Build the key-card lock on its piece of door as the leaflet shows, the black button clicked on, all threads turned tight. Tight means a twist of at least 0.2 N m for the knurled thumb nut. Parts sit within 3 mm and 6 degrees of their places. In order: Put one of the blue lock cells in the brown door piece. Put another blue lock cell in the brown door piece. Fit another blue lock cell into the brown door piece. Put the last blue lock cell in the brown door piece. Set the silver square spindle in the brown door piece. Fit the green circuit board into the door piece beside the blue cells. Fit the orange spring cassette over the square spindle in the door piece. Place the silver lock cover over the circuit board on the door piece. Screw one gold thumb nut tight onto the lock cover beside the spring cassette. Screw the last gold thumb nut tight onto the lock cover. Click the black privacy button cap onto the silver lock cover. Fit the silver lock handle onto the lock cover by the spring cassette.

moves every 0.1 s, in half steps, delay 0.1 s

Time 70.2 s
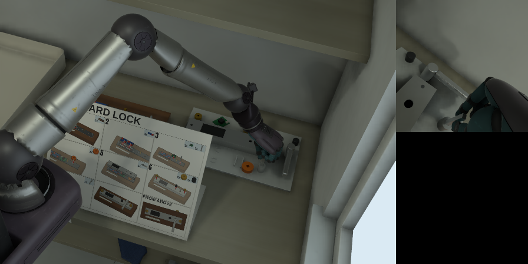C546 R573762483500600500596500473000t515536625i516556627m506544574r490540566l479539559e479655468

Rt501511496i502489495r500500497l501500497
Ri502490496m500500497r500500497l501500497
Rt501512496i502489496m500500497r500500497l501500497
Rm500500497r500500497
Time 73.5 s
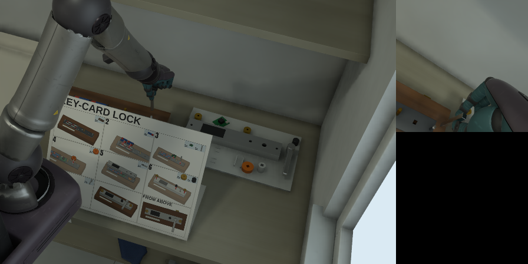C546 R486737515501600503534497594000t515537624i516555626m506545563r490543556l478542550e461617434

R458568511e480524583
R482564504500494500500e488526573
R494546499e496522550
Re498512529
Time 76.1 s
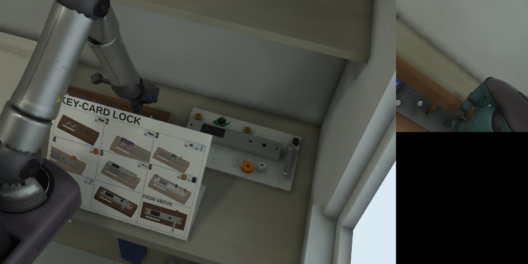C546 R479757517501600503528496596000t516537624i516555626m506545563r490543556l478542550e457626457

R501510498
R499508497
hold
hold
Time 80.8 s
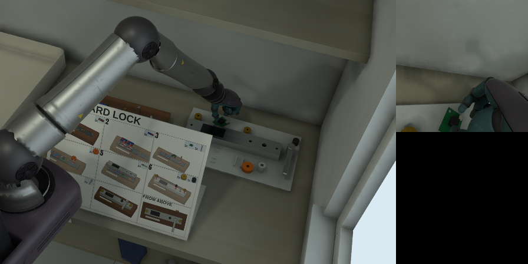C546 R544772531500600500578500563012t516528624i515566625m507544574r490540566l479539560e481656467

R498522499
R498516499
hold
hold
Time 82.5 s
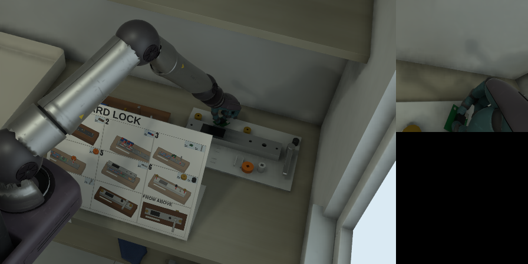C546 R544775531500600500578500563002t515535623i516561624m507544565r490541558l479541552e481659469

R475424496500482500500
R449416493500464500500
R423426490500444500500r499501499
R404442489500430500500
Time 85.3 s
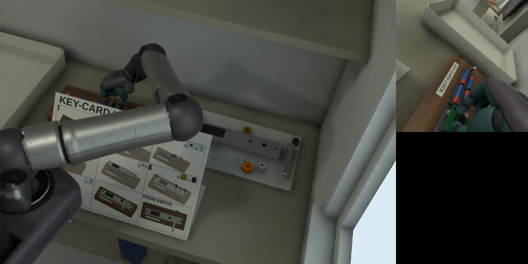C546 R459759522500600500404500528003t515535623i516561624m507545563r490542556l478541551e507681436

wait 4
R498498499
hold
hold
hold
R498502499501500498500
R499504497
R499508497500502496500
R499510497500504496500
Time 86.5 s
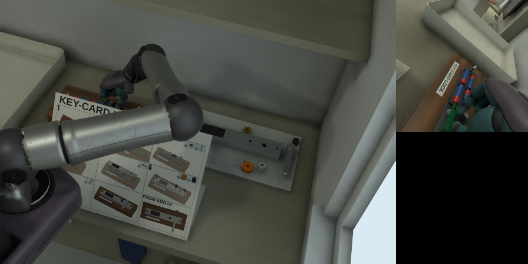C546 R459759522500600500404500528003t515535623i516561624m507545563r490542556l478541551e507681436

R499512497500504496500
R499512497
R499514497499502497500e501510503
R499512497
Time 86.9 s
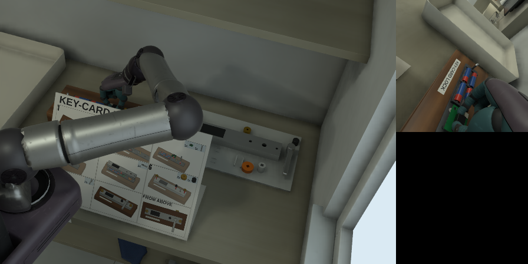C546 R459761522502600500405502530003t515535623i516561624m507545563r490542556l478541551e507681436

R498512499
R498512499
R498512499
hold
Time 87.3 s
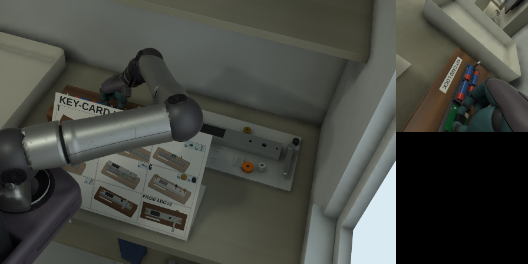C546 R459763522503600500405503530003t515535623i516561624m507545563r490542556l478541551e507682437

R501504498
hold
hold
hold
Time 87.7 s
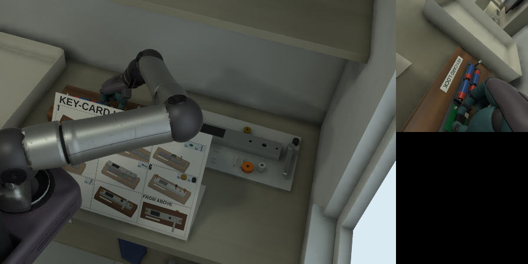C546 R459764522503600500405503530003t515535623i516561624m507545563r490542556l478541551e507683437

hold
Rt501506498i501494498
Rt501500500i500499500
R498490499t500499500i500501500
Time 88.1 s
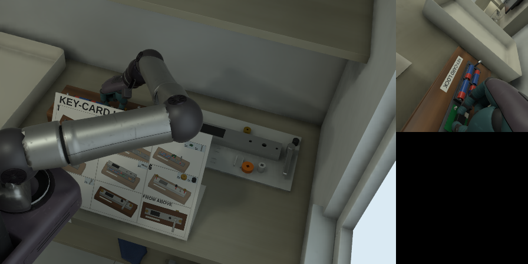C546 R459764522503600500405503530004t515534623i516561624m507545563r490542556l478541551e507683437

R498468499t500501500i500500501
R498446499t500501500i500499500
R499432497
R499440497
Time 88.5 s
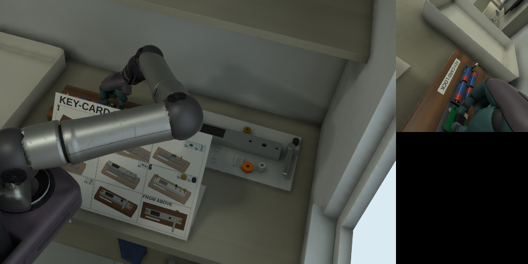C546 R459760522503600500405503530005t516533624i516562625m507545562r490542556l478541551e507681436

R499460497t500502499i500498499
hold
R498492499
Rt500503499
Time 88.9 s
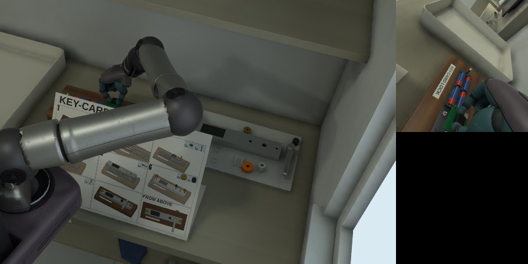C546 R459753522503600500405503530005t515533623i516562624m507545562r490542556l478541551e506676435

Ri501498499
hold
Ri501497499
Rt499498501i499504501m500499505r500499502l500499502
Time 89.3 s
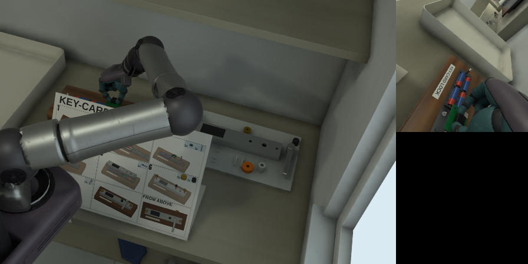C546 R459753522503600500405503530005t515534623i516562624m507545562r490542556l478541551e506676435

Rt499493502i500508502m499499507
Rt499483504i501520504m498500527
Rt500469502i504525503m497525551r501498503l500500502
Rt501466499i505528500m499551553r500499506l501499506
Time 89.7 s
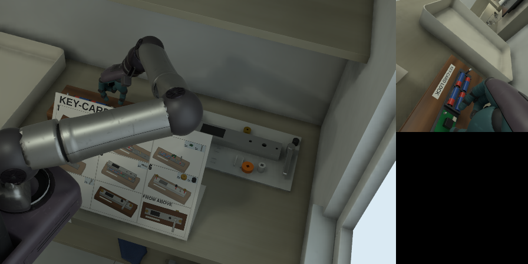C546 R459753522503600500405503530023t514522626i516577627m505542582r490541558l478540553e506676435

Rt501475497i504522497m501559532l501499505
Rt500484496i505515496r500500503l500500503
Rt500492498i503507498m502518500r500500502l500500502
Rm501506499r500500502
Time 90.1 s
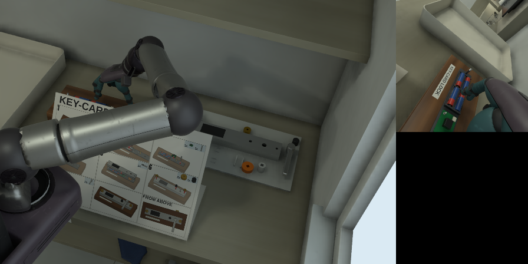C546 R459753522503600500405503530096t515491624i523603625m506602626r490540564l478540558e506676435

hold
R499494497t500510501i500494500m500495499r500500501
R502474496t500511501i500488501m500488500
R512452495500506500500t500515501i500487500m500488500
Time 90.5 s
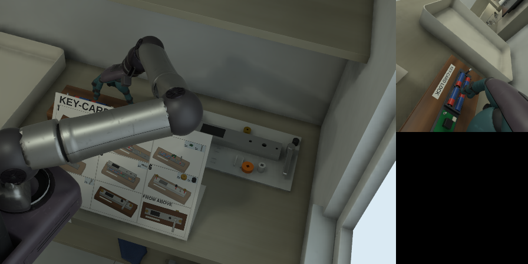C546 R459753522503600500405503530093t515493624i523600625m507603625r490540566l478539559e506676435

R547444489502522501500t500512500i500488500m500488500e505474453
R585450482502540501500t500513500i500488500m500488500e509474428
R621474474502556501500t500513500i500488500m500488500e512482411
R639494470501566503500t500511500i500489500m500488500e510488405
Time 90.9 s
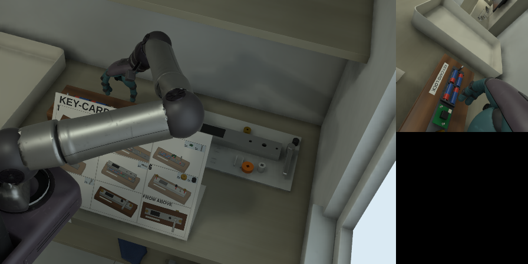C546 R467745520503600500409503542060t515509624i523584625m506586625r490540566l478539559e507672430

R646512470501570503500t500503500i500495500m500495500
R649520469501570503500t500502500i500497500m500495500
R647524468502570501500m500499500
R648524466502570501500t500507499i500496499m500496499r500500499l501500499
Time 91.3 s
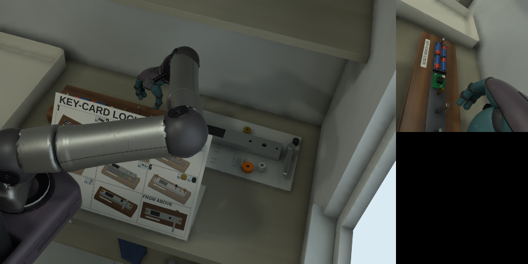C546 R489747516501600499430501572045t515516624i523576625m506577625r490540566l478539559e508671416

R645524463502570501500t500502500i500498500m500498500r500501500l501500500e497496439
R644522457502570501500t500508499i500496500m500495499r500501499l501500499e495496445
R641522449500570500500t500498500i500502500m500500501r500500501l500500501e494492449
R637524440500570500500
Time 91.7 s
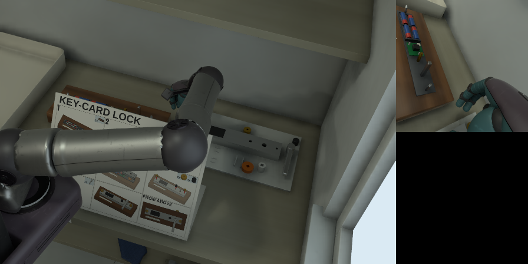C546 R512751510500600500461500592036t515522624i523573625m506573625r490541565l479540559e508670406

R635522432501568498500
R632522428501568498500m500501500
R631522425501568498500
R631522425498568499500
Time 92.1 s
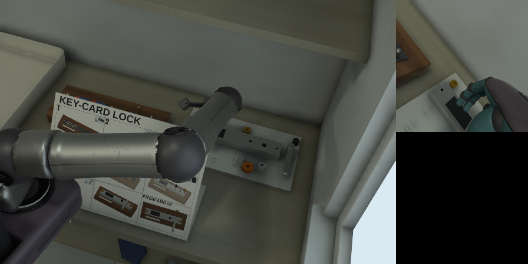C546 R533755500499600500498500600042t515519624i523576625m506575626r490540566l479539560e506668399

R629524426498568499500
R628526428498566499500e495486504
R609536436501558498500
R588546447501546498500
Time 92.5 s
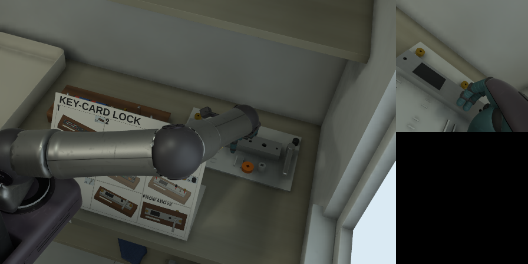C546 R553759489499600500533501594042t515518624i523576625m506575626r490540566l479539560e505664398

R555552466501530498500
R528550481
R508534493
hold
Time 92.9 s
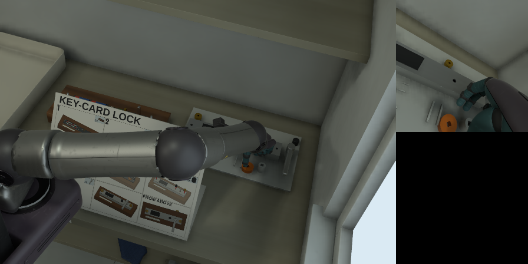C546 R563767484499600500548500587042t515518624i523576625m506575625r490540566l479539560e506667399

R496506498
hold
hold
hold
hold
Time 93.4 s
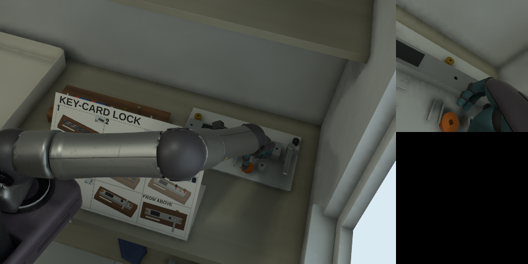C546 R563768484500600500549500587042t515518624i523576625m506575626r490540566l479539560e506668400

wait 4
R496502500
R496510500
R496520500
R496528498
R498528499
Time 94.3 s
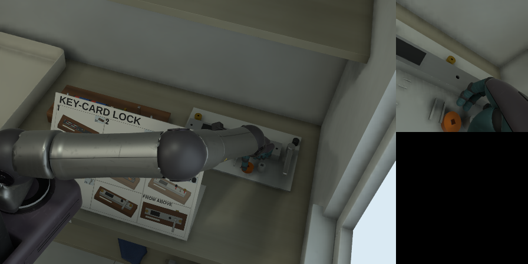C546 R563770484500600500549500587042t515518624i523576625m506575626r490540566l479539560e507669400

R498526499
R498520499
R498514499
R498508499
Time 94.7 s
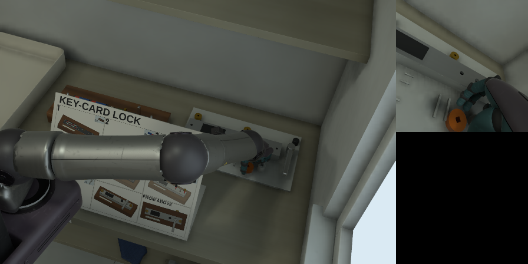C546 R563774484500600500549500587042t515518624i523576625m506575625r490540566l479539560e508672401

hold
hold
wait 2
Rt500504501i500496501m500495500
hold
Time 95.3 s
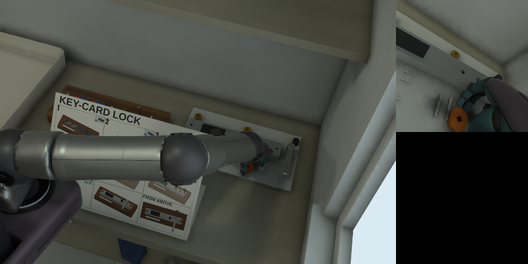C546 R563775484500600500549500587042t515518624i523576625m506575626r490540566l479539560e508673401

Rt500505500i500496500m500495500
Rt500506500i500494500m500494500
Ri500494500
Rt500500499i500495500m500500499
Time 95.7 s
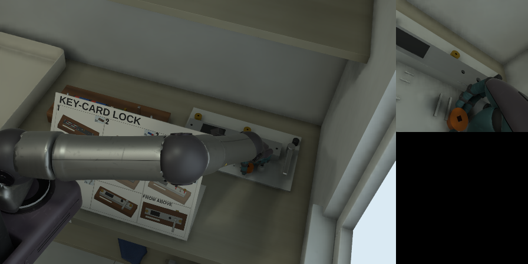C546 R563775484500600500549500587032t515523625i523571626m506570626r490540566l479539560e508673401

Rt500507498i500498499m500497498r500500499l500500499
Rt501515496i500496498m500494497r500500497l500500497
Rt501518496i499495498m500492498
Rt501513498m499494499r500500497l501500497
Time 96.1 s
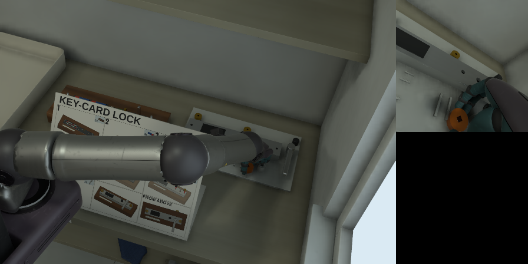C546 R563775484500600500549500587030t515523624i524569625m507569625r490540565l479540559e508673401

R498484499r500500497l501501498
R498460499m500493498l501501498
R484432512500502500500t501513497r500500497l500500498
R460414533500508500500l500500498
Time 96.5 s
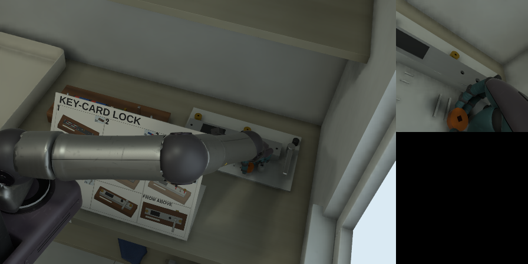C546 R563774484500600500549500587030t515524625i523569625m506569626r490540561l479540555e508672401

R432414559500514500500t502514497r500501497l500500498
R409426580498520499500i499493499m499492498l500501498
R396438592498522499500t502515496m499492497r500501498l500501498
R390446595500524500500t501516496r500501498
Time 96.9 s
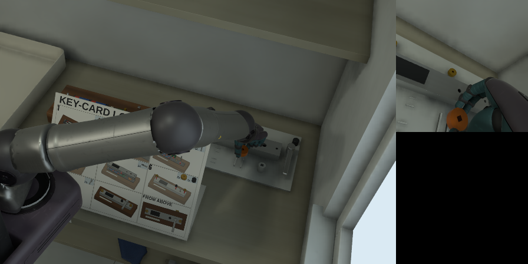C546 R555762491500600500553500584030t516524625i523569625m506569626r490541558l479541553e502655409

R388448594500524500500t501517495i499492498m500491497l500501499
R386448593500526500500r499501499
R380448587500526500500r499502499
R372446576500526500500
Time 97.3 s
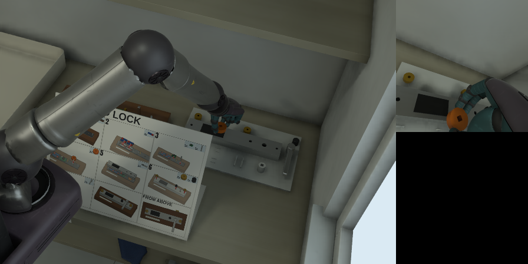C546 R538754506500600500564501577029t516525624i523569625m506568625r490542556l478542551e487637435

R366446559501526498500
R359444538501526498500
R354444521501526498500
R352446509500526500500
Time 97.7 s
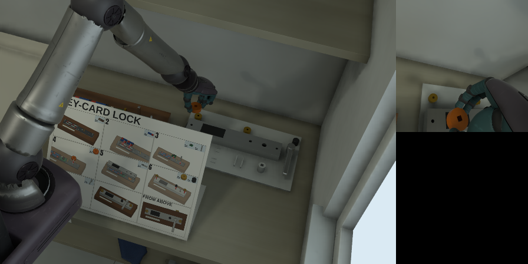C546 R518747516500600500574500567029t516525624i523569625m506568625r490543556l478542551e460626456

R350448503500526500500
R350450501498526499500
R360462499498524499500
R377482500498522499500
